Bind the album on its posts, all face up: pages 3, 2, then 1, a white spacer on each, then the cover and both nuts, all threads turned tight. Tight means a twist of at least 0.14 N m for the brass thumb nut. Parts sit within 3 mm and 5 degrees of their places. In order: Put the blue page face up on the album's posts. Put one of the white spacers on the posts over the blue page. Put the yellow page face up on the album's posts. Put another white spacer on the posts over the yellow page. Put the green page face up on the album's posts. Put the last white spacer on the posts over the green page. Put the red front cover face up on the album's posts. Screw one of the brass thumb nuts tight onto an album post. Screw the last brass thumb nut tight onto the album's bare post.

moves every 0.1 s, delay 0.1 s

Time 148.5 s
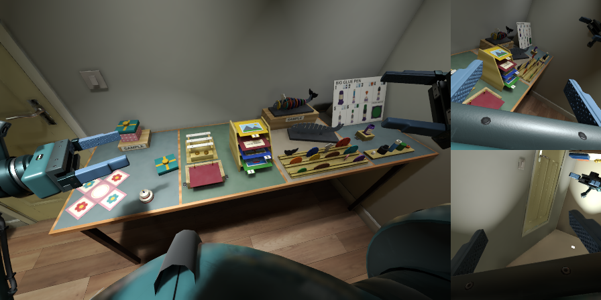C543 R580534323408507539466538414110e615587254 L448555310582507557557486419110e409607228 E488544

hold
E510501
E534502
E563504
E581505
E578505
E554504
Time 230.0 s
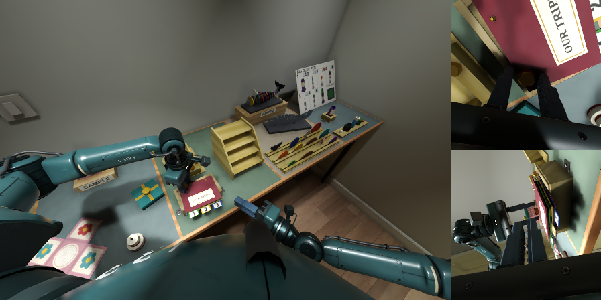C545 R507619313423511563506599490006e613583252 L463628329499600499483499402033e395569298 E510545

L499500499500446500500
L500500500501446500500
L500500500500448501500e501504498
L500500500500456500500
L500500500500465500500
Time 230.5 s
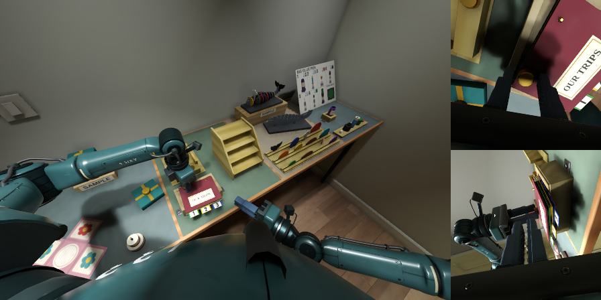C545 R507619313423511563506599490006e613583252 L462628329499600499570500428033e395573296 E510545

L500499500500476500500
L500495500500484500500
L500491500500486500500
L500488502500484501500
L500489508500482501500
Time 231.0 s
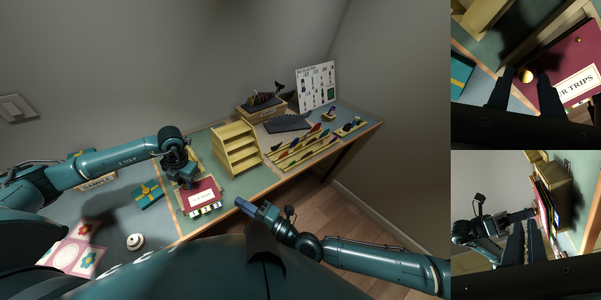C545 R507619313423511563506599490006e613583252 L462625329499600499592500460033e395574296 E510545

L500493513500482500500
L500497520500482500500
L500499526500482500500
L501500530500482500500
L500501532500482500500
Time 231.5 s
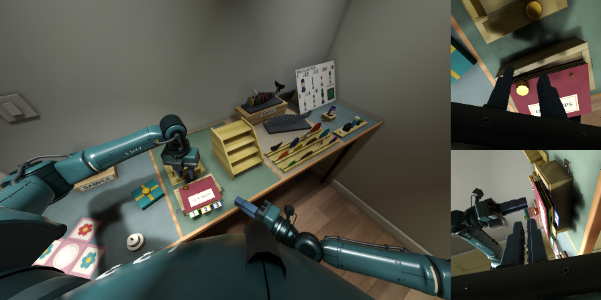C545 R507619313423511563506599490006e613583252 L463623339499600499600501492033e399574299 E510545

L500500533501482500500
L500501531501481500500
L501504526500481500500
L501508520500482500500
L500513513501482501500
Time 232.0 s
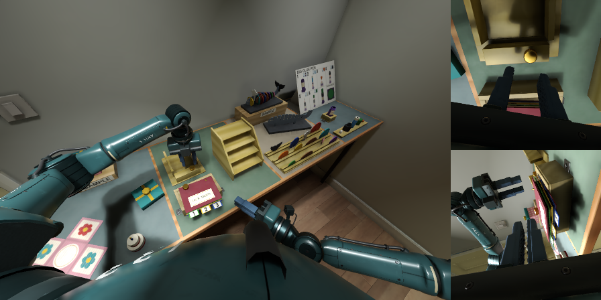C545 R507619313423511563506599490006e613583252 L463624354499600499597501526033e407575304 E510545

L500518506501482501500
L500519502500482500500
L500517501500483500500
L500513500501485500500
L500510499500488500500
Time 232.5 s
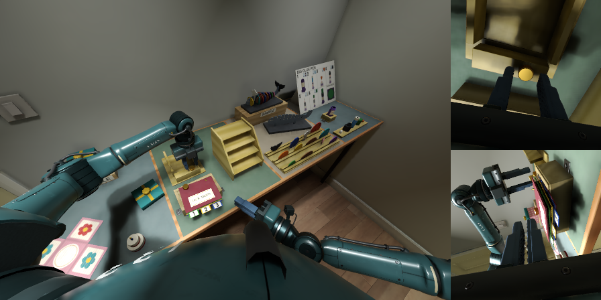C545 R507619313423511563506599490006e613583252 L463632357499600499584501555033e411578304 E510545

L500507500500493500500
L500506500
hold
hold
hold
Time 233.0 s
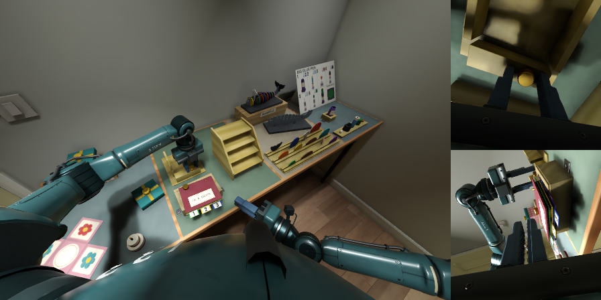C545 R507619313423511563506599490006e613583252 L463635357499600499578501562033e411580303 E510545

L500500500500500500485
hold
hold
hold
L500498500500498500500
L500496500500494500500
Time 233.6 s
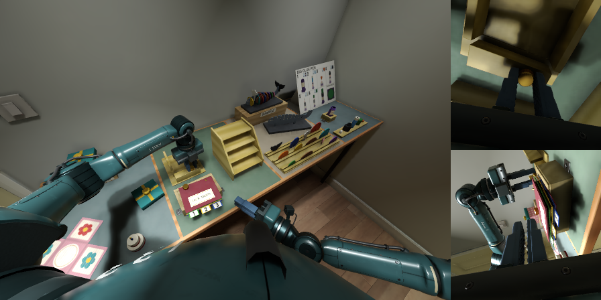C545 R507619313423511563506599490006e613583252 L463635357499600499578501562021e411580303 E510545

L500490501500488500500
L500484500500484500500
L501478498500481500500
L504475495500481500500
L509477490500481500500
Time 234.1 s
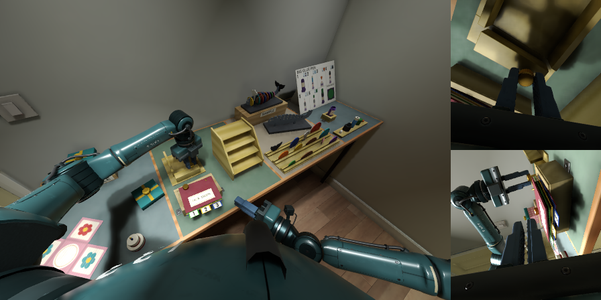C545 R507619313423511563506599490006e613583252 L463629357499600499563501578021e411579303 E510545

L516484483500481501500
L522492476500481501500
L525496472500481500500e505505499
L524498472500481500500e505504500
L522499476500480500500
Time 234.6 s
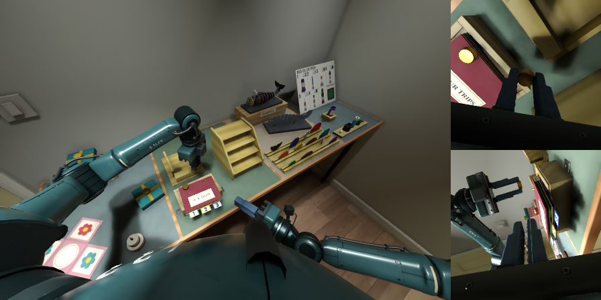C545 R507619313423511563506599490006e613583252 L472622347499600500533501595021e413581303 E510545

L518503480499480500500
L512507486499481500500
L506509492500483500500
L503509497500486500500
L501506499500490500500
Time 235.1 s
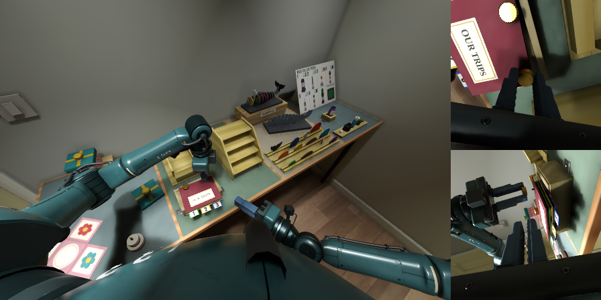C545 R507619313423511563506599490006e613583252 L480624338498600500499500600021e416585302 E510545

hold
hold
hold
L500503500
L500505500
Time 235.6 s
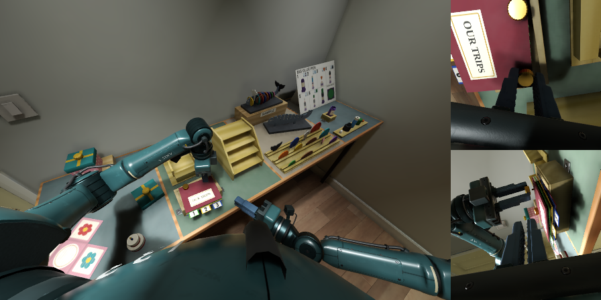C545 R507619313423511563506599490006e613583252 L480625338499600500490500599021e417587301 E510545

L500506500
L501505500500502500500
L501504500500513500500
L500502500500527500500
L501500500500541499500
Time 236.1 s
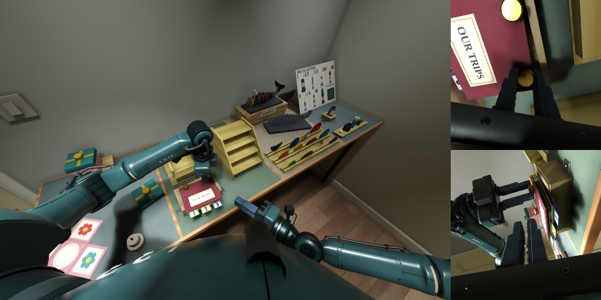C545 R507619313423511563506599490006e613583252 L480627338498600500502500600021e417587301 E510545

L501500500500551499500
L501500500499555499500
L501500500499556500500
L501500500500556500500
L501500501500556499500
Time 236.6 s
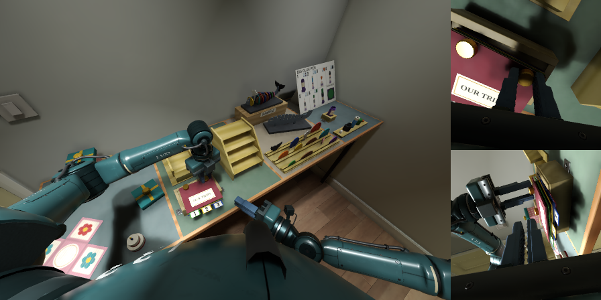C545 R507619313423511563506599490006e613583252 L480627338498600500581502558021e414581304 E510545

L501500501500556499500
L501500501500556500500
L501500501500556500500
L501500501500556499500
L501500501499556499500
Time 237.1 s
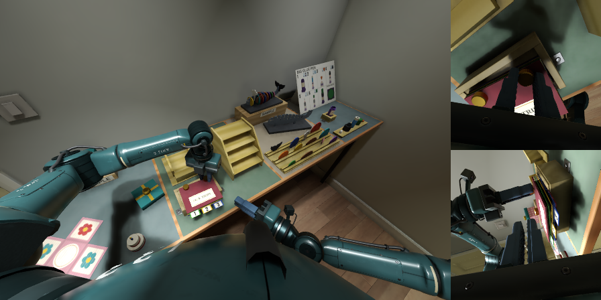C545 R507619313423511563506599490006e613583252 L480628338498600500593502462021e412574307 E510545

L501500501500556499500
L501500501500556499500
L501500501500556500500
L501500501500556500500
L501500501500556499500
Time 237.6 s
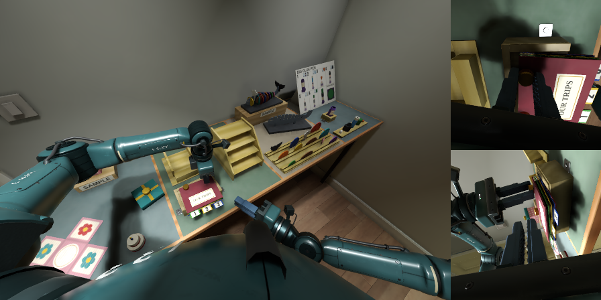C545 R507619313423511563506599490006e613583253 L480628338498600500518500402021e411569310 E510545

L501500501500556499500
L501500501500556500500
L501500501500556500500
L501500501500556499500
L501500501499557499500
